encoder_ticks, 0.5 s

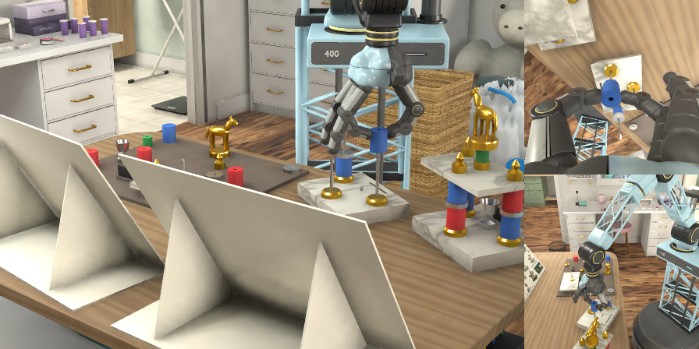R joints -2 36 3 97 -3 46 81, 755 48 164, 1 0 -100, 26 -96 1, 26, tips 0 -26 158, 30 95 176, 0 22 160, -30 95 176. Torso joints 505. Camera 2351 1 659, -94 -10 -34, -10 99 -2
2028,2458,2085,3153,2014,2577,2972,26,0,-26,158,30,95,176,0,22,160,-30,95,176,505

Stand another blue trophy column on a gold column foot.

2019,2528,2073,3167,2013,2491,2973,11,0,-19,154,30,95,176,0,10,154,-30,95,176,505
